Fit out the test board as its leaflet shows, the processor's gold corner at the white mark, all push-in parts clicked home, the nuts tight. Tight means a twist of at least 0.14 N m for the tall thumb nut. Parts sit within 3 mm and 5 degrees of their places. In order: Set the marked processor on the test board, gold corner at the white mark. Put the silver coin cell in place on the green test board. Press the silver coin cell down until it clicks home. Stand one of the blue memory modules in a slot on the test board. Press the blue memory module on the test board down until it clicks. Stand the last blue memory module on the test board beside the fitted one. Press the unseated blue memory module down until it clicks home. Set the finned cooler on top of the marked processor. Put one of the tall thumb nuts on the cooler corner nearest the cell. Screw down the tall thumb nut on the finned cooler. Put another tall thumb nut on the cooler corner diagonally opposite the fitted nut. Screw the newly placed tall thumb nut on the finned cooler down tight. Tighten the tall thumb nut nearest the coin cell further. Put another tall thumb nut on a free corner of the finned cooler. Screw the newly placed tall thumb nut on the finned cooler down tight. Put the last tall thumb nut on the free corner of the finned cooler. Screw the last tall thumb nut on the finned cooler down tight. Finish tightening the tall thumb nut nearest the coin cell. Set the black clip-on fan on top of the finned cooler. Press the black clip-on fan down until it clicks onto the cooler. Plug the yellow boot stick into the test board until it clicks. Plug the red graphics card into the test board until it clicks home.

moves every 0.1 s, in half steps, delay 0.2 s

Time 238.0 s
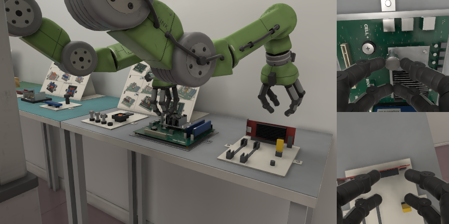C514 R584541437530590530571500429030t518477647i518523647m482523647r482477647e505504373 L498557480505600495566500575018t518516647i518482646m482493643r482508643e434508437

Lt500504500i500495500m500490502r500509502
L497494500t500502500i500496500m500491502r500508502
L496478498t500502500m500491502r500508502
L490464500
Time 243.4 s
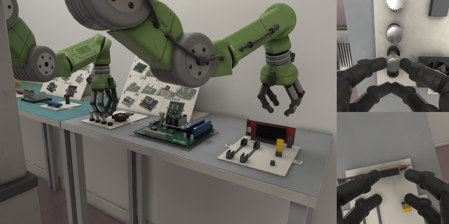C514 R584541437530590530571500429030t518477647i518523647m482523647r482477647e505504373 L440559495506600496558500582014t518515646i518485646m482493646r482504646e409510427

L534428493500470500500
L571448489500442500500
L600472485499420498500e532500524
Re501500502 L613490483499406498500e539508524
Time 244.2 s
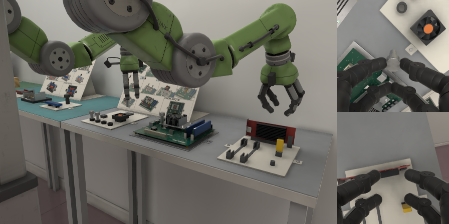C514 R584541437530590530571500429030t518477647i518523647m482523647r482477647e505504373 L472544491506600502468500595014t518515646i518485646m482493646r482504646e421508435

L621498480500398497500
L619498482500400497500
L620498483500400497500
L615502482500404497500
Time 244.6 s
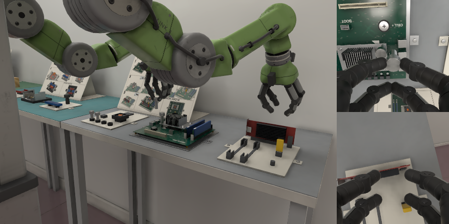C514 R584541437530590530571500429030t518477647i518523647m482523647r482477647e505505373 L498544487503600506412499548014t518515646i518485646m482493646r482504646e438508440

L593518486500422497500
L564536489500444497500
L531542495500470497500
L504538499
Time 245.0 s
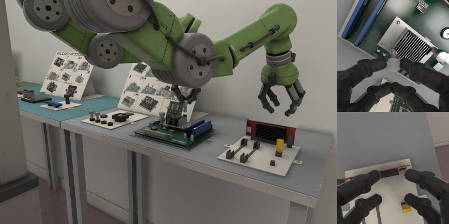C514 R584541437530591530571500429030t518477647i518523647m482523647r482477647e505505373 L519548484499600507400499492014t518515646i518485646m482493646r482504646e453502442

L494524502
L494508502
hold
hold
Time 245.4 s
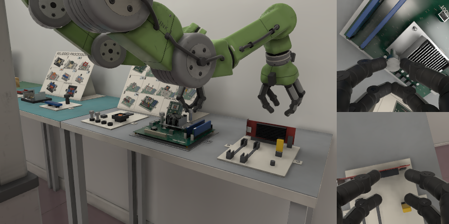C514 R584541437530590530571500429030t518477647i518523647m482523647r482477647e505505373 L520554484499600507401500488014t518515646i518485646m482493646r482504646e454502442

L498506501
L497512502
L496512501
L497510500499500498500
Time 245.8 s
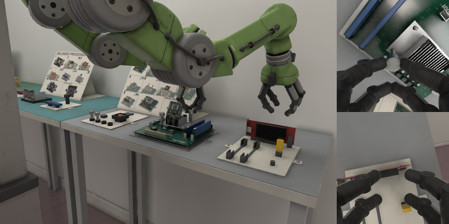C514 R584541437530591530571500429030t518477647i518523647m482523647r482477647e505505373 L520556485499600507401500488014t518515646i518485646m482493646r482504646e453503442

hold
hold
hold
hold
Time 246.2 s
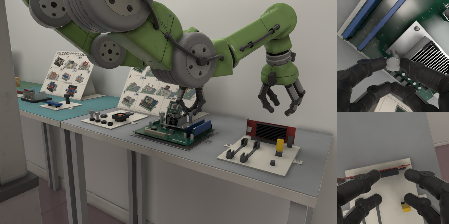C514 R584541437530590530571500429030t518477647i518523647m482523647r482477647e505505373 L520557485500600507401501488014t518515646i518485646m482493646r482504646e453503442

hold
L494500499
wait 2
L503498500500550500500t500480491i500530484m500528483r500472482
L510496497500600500500t500479490i500532483m500529482r500471481
L513496494501618502500r500470481
L511496492500622500500
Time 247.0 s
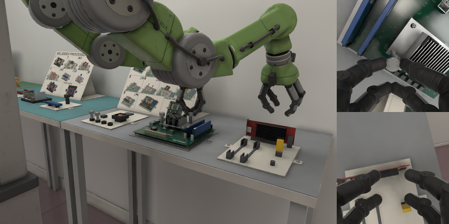C514 R584541437530590530571500429030t518477647i518523647m482523647r482477647e505505373 L521557485501600507401501512013t518514646i518485646m482494646r482503646e453503442

L509496489500620500500
L507496485502620499500
L503496483502620499500
L500496483500622500500
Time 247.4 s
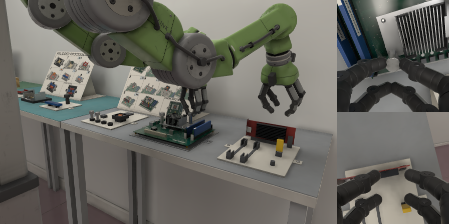C514 R584541437530591530571500429030t518477647i518523647m482523647r482477647e505505373 L524557482506600503456500590013t518514646i518485646m482493646r482503646e453502442

L496496483500622500500
L491496484500622500500
L488496486500620500500
L486496488500620500500
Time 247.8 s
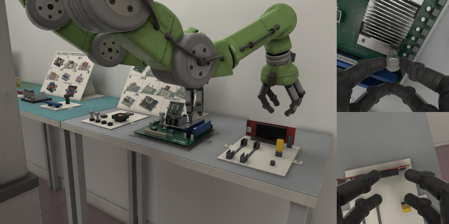C514 R584541437530591530571500429030t518477647i518523647m482523647r482477647e505505373 L525557478506600497544500590013t518514646i518485646m482493646r482503646e453501442

L483496490500620500500
L481496494502622499500
L480496497502622499500
L480496499500620500500
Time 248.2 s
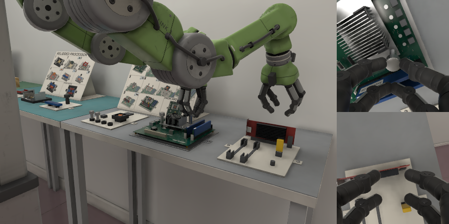C514 R584541437530590530571500429030t518477647i518523647m482523647r482477647e505505373 L522557476502600493597500523013t518514646i518485646m482493646r482503646e453500442

L481496504500620500500
L481496508500622500500t500484493i500525488m500523487r500477486
L484496512502620499500t500494498i500509497m500508496r500492496
L488496511502604499500t500501500i500499500m500499500r500501500
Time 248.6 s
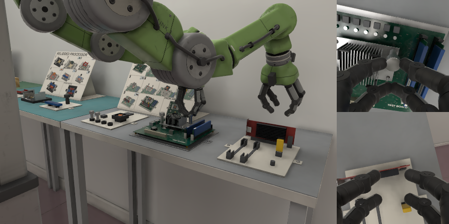C514 R584541437530591530571500429030t518477647i518523647m482523647r482477647e505505373 L518557477496600494579500438013t518515646i518485646m482493646r482503646e453497442

L495496503500522500500i500499500m500499500r500501500
L504496492500432500500t500501500i500498500m500499500r500501500
L509494489500388500500t500501500i500498500m500498500r500502500
L512494489500380500500t500505500i500494500m500493500r500507500
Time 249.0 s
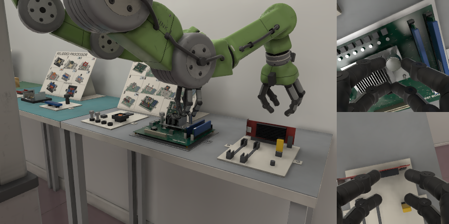C514 R584541437530590530571500429030t518477647i518523647m482523647r482477647e505505373 L517557477495600495566500425018t518517647i518483647m482491646r482505646e453497442

L513496494500380500500t500507500i500494500m500489500r500514500
L512500496500380500500t500505500i500497500r500513500
L513498501500378500500t500501500r500510500
L512498504499380498500t500498500i500501500
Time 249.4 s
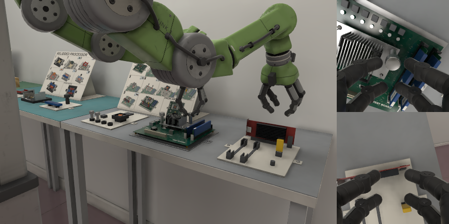C514 R584541437530590530571500429030t518477647i518523647m482523647r482477647e505505373 L521556476500600493600500504029t518523647i518478647m482482646r482516646e453499442

L511498509500380500500
L508498511500380500500
L506498513500378500500m500499500
L503500515500380500500
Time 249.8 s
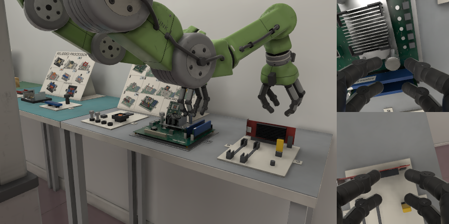C514 R584541437530590530571500429030t518477647i518523647m482523647r482477647e505505373 L524556478505600496559500580027t518521647i518479647m482480646r482521646e453500442

L499498516502380499500
L494498516500378500500
L490498514500380500500
L489498515500380500500t500497500i500503500m500502500r500498500
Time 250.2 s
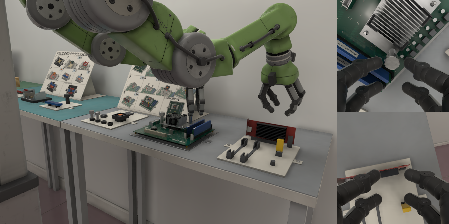C514 R584541437530590530571500429030t518477647i518523647m482523647r482477647e505505373 L525556481507600502475500597027t518521647i518479647m482479646r482521646e453501442

L485500510500380500500t500495500i500505500m500504500r500496500
L483502510500378500500t500495500i500505500
L482502506500378500500t500495500i500505500m500504500r500496500
L481502501500388500500t500499500i500501500m500501500r500499500
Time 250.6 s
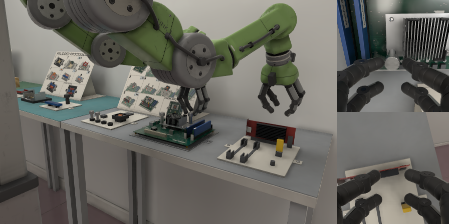C514 R584541437530590530571500429030t518477647i518523647m482523647r482477647e505505373 L522556484503600506409500541019t518517647i518482647m482482646r482518646e453502442

L487500499502430499500t500492497i500513495m500511496r500489496
L492500499500474500500t500483492i500524488m500522490r500478490
Lt500478488i500531483m500528485r500472485
L497498500t500480490i500529485m500519490r500481490
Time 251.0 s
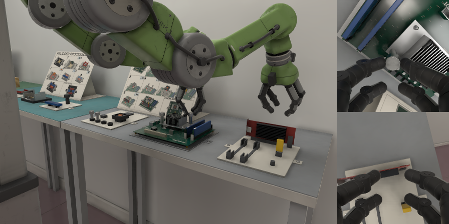C514 R584541437530590530571500429030t518477647i518523647m482523647r482477647e505505373 L520557485499600507401500488014t518514646i518484646m482492643r482508643e453502442

L499496498500508500500t500481492i500528487m500515493r500485493
L504496499502550499500
L510498497502594499500t500482492i500527487m500514493
L513498494500616500500t500484493i500525489m500512494r500488494
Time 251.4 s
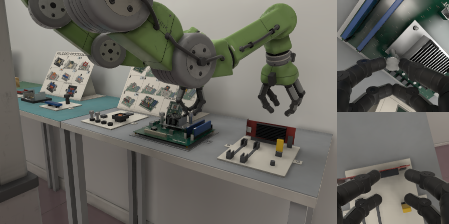C514 R584541437530590530571500429030t518477647i518523647m482523647r482477647e505505373 L520557485500600507400500503013t518514646i518484646m482495642r482505642e453502442

L513498491500620500500t500487495i500520492m500508497r500492497
L509498489500620500500t500489495i500517493m500505498r500495498
L507498485500620500500t500491496i500514495m500502499r500498499
L503498483500622500500t500493497i500512496m500500501r500501500
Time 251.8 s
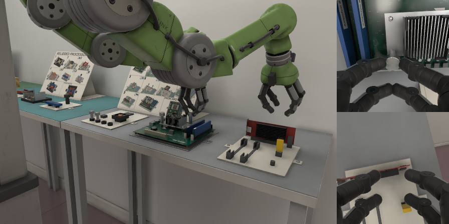C514 R584541437530591530571500429030t518477647i518523647m482523647r482477647e505505373 L524557483506600505438500578014t518514646i518484646m482494643r482506643e453502442

L500498483500622500500t500494498i500510497m500498501r500502501
L494498482500620500500
L491498484500620500500
L488498486500620500500i500509497
